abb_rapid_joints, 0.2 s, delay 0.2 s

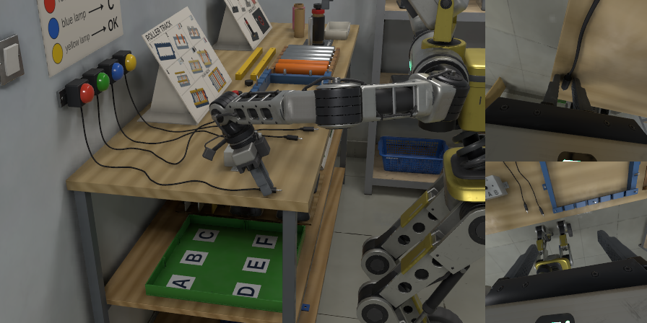R joints 161 38 -124 92 -38 107 -136, 342 -213 1196, 0 0 -100, 0 -100 0, 110. L joints 104 48 -116 83 115 -96 34, 421 298 865, -42 -3 -91, 6 -100 0, 23. Torso joints 326. Base. Camera 179 1540 1521, 21 -88 -42, -97 -22 -2
T_ROB_R: MoveAbsJ [161.1,38.4,-123.8,91.6,-38.5,106.6,-135.7], vmax, fine, tool0;
T_ROB_R: g_MoveTo 110.0;
T_ROB_L: MoveAbsJ [103.6,48.2,-115.9,82.9,115.2,-96.3,34.0], vmax, fine, tool0;
T_ROB_L: g_MoveTo 22.7;
Set_torso [326.2];
Set_base [0.0,0.0,0.0];

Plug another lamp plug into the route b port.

T_ROB_R: MoveAbsJ [161.1,38.4,-123.8,91.6,-38.4,106.7,-135.7], vmax, fine, tool0;
T_ROB_L: MoveAbsJ [104.3,49.0,-115.8,84.6,114.6,-95.9,34.9], vmax, fine, tool0;
T_ROB_L: g_MoveTo 0.3;
Set_base [-0.2,0.0,0.0];
